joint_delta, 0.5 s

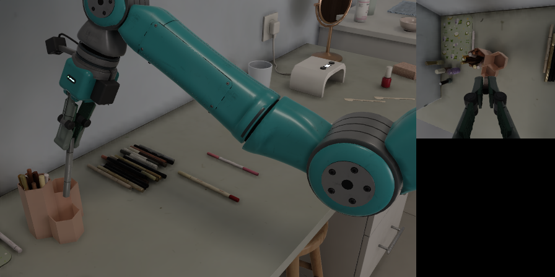R joints -12 47 72 17 -99 11, 1066 230 180, 25 34 -91, 16 -94 -31, 8. Camera 482 538 533, 58 -65 -50, -74 -67 0

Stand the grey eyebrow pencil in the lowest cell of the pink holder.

R462487517416507323493
